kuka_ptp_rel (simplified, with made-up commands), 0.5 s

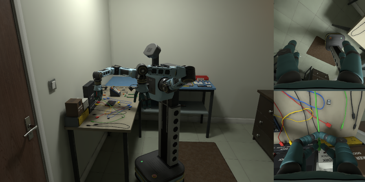R joints 101 59 -96 100 94 -91 -8, 500 -288 975, 3 -1 -100, 65 76 1, 0, tips 19 -5 128, 19 5 128, -19 10 130, -19 -9 130. L joints -5 121 22 102 123 -96 111, 410 368 1136, 0 0 -100, -1 -100 0, 112, tips 19 66 131, 19 -66 131, -19 -66 131, -19 66 131. Torso joints 670. Base. Camera 977 1369 1600, -44 -84 -31, -88 47 -1

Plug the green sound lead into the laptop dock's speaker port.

R: PTP_REL {A1 -6.90, A2 14.26, A3 -1.79, A4 2.73, A5 -7.40, A6 7.93, A7 -14.61}
L: PTP_REL {A1 -0.16, A2 -0.01, A3 -0.03, A4 -0.18, A5 -0.04, A6 0.04, A7 -0.17}
